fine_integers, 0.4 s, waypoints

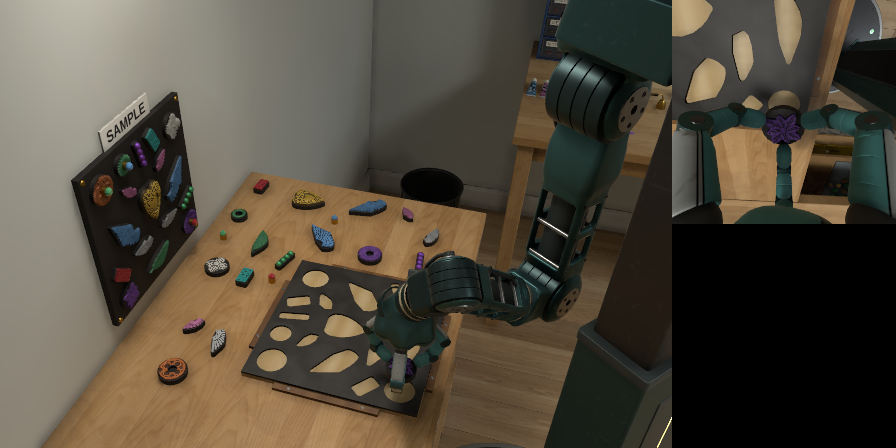R 128 248 65, 1 0 -100, -97 -25 -1, 44, tips 0 -31 138, 26 15 136, -25 15 136. Base. Camera -416 723 906, 67 -43 -61, -54 -84 0
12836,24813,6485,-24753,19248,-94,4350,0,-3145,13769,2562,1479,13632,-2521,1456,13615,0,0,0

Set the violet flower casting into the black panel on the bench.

13156,24841,6454,-24770,19372,-10,2842,0,-2662,13574,1763,880,13142,-1725,958,13216,149,0,2
